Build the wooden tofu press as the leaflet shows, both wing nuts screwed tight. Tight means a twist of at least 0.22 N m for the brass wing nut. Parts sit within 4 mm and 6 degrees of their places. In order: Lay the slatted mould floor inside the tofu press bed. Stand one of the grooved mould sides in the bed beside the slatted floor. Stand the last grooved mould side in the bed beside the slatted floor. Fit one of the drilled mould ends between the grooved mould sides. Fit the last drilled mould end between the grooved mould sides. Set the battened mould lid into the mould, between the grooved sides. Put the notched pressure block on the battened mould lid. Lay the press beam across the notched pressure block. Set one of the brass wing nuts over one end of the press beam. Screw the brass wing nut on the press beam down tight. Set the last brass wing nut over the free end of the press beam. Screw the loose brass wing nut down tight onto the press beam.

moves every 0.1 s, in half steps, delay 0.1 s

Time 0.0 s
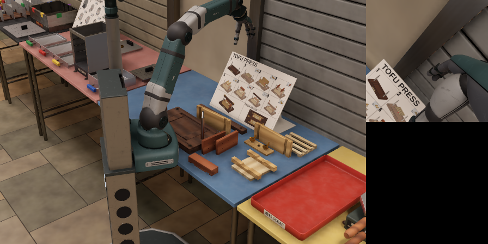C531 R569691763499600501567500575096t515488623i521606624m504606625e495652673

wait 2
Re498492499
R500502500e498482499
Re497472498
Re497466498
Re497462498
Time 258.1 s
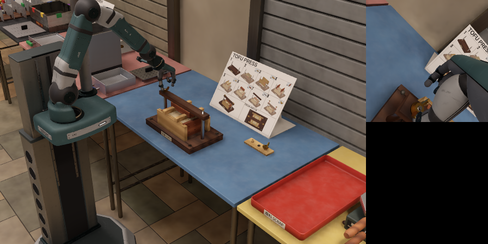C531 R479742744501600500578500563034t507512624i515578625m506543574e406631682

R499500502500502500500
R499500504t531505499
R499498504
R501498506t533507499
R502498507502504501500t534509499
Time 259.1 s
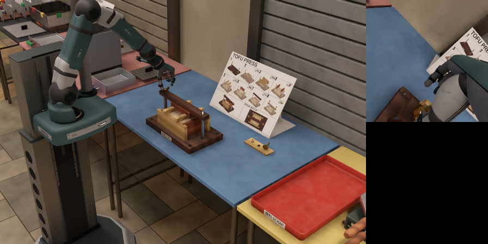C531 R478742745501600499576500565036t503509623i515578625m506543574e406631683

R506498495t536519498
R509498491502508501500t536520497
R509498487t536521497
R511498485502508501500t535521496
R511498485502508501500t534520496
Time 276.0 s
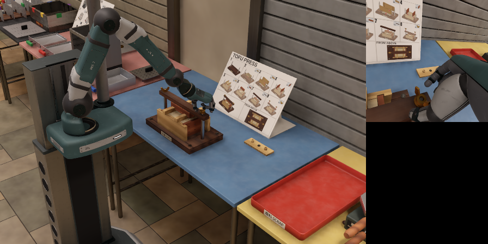C531 R521742684504594535599500488032t515515625i515579626m506544574e431631647

R537496534483476500500
R545496520483480500500
R543498499484484498500
R534500480484486498500
R518500466484486498500t499502500
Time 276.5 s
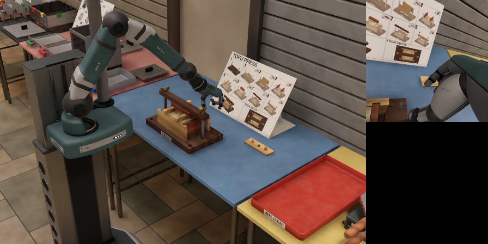C531 R532741688499598519600500508034t517513625i515579626m506544574e439635650

R502500460484486498500t498503500
R482498464484484498500t496504499
R465500477484480495500t494503499
R452500497484474495500
R450500518485472497500
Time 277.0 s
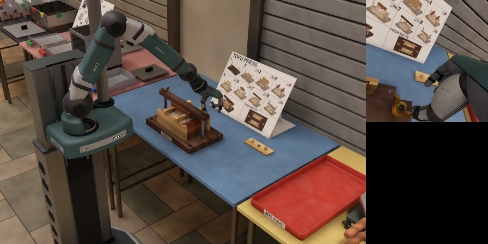C531 R527741681500600504597499524027t514519624i515579626m506544574e435633648

R460502535490476497500t499496500
R473502544496484499500t500496501
R495500548500490500500t501496501
R515500548500494500500t503497501
R532500534t504499500
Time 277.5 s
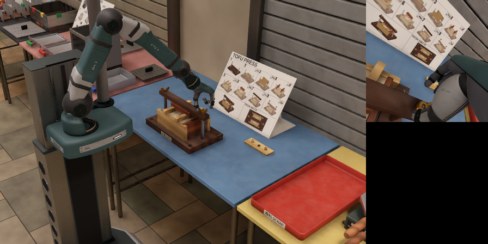C531 R523741691500600500593500538033t511513624i515579626m506544574e434633651

R544500517t505501500
R546500494500506500500t505503500
R540500475500508500500t503505500
R525500459501510498500t501506500
R508500451501510498500t498507500
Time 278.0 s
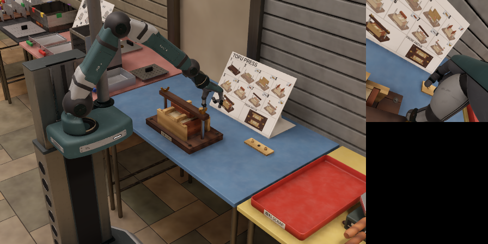C531 R532741690500600500594500535035t519512625i515579626m506544574e439636652

R485500452500508500500
R468500462t494503500
R456502483t494500499
R450502503500496500500t495497500
R460502525500492500500t498495500
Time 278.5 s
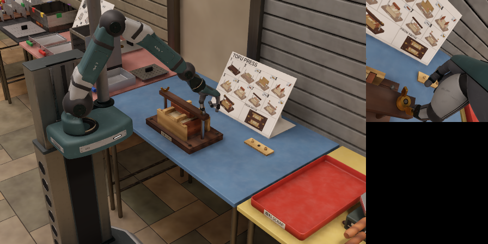C531 R526741681500600500595500531025t514521624i515579626m506544574e435633648

R472500539500490500500t500494500
R492500549500490500500
R509500549500492500500t503496500
R528500536
R542500521t504500501
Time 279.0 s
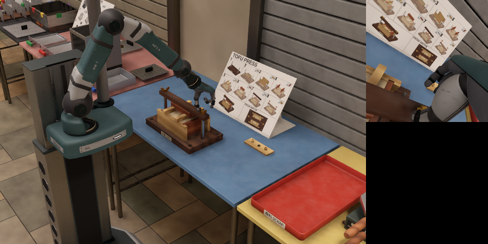C531 R524742692500600500592500538034t512512624i515579626m506544574e435633651

R546500499500504500500t504502501
R543500479500508500500t503504500
R528500461501510498500t501506500
R513500452501510498500t499507500
R491500451t497506500
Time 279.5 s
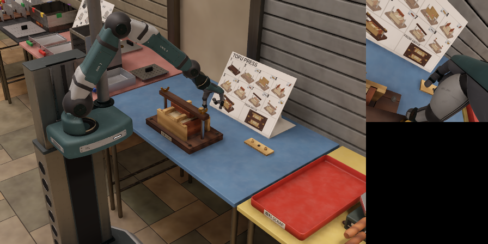C531 R532742688500600500594500533033t520513625i515579626m506544574e440636651

R473500458498504499500t495504500
R458502477500500500500t494501500
R450502498500498500500t495498500
R455500521500492500500t497496500
R468500536500490500500t499495500
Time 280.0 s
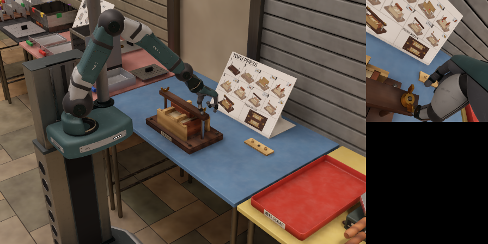C531 R524742682500600500595499531026t513520624i515579626m506544574e434632648

R489500546500490500500t501495500
R506500549500492500500t502495500
R525500540t503497500
R538502526t504499500
R545500503500504500500t505502500
